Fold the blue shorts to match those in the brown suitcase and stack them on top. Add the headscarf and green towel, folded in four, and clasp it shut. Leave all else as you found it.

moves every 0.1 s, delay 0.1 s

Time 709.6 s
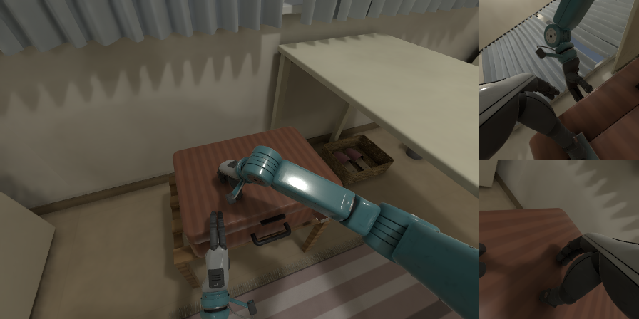C547 R493630343499600502441498581062t515508624i521585625m504585625e573593290 L486635310490532594503595469096t516514621i521396625m505394626e446615207 E486547

Lt498499500
L498500504t497501499
hold
L498501504
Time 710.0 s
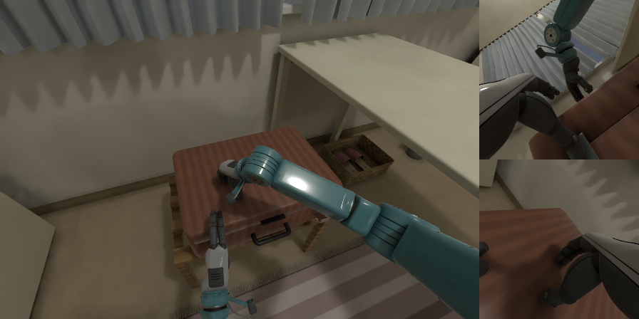C547 R493630343499600502441497581062t515508624i521585625m504585625e573593290 L485634310490532594503595468096t516516620i521396625m505394626e446615207 E486547

hold
L498501503t497498501
L498501504
hold
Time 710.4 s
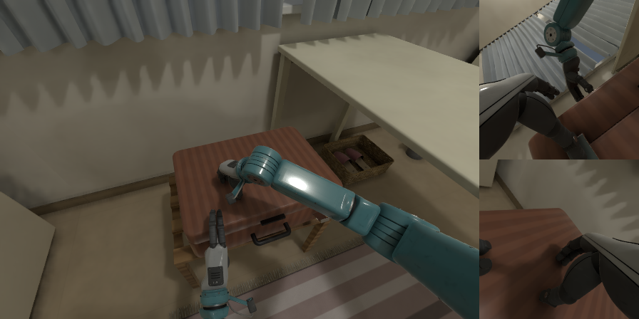C547 R493630343499600502441498581062t515508624i521585625m504585625e573593290 L485634311490532594503595468096t515519618i521396625m505394626e446615207 E486547

hold
Lt497496502
hold
Lt496496502
hold
hold
L498500504
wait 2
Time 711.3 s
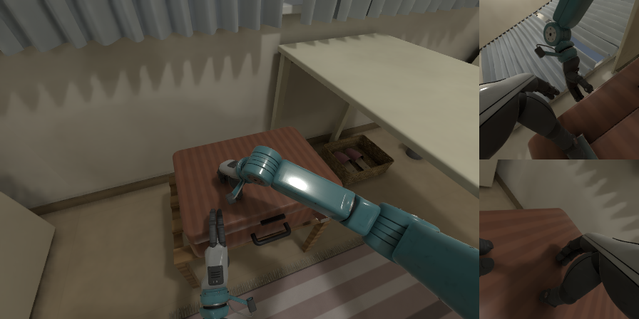C547 R493630343499600502441498581062t515508624i521585625m504585625e573593290 L485634311490532594503595468096t515520618i521396625m505394626e446615207 E486547

L497500504
Rt502508500 L497500505
hold
L497500505
hold
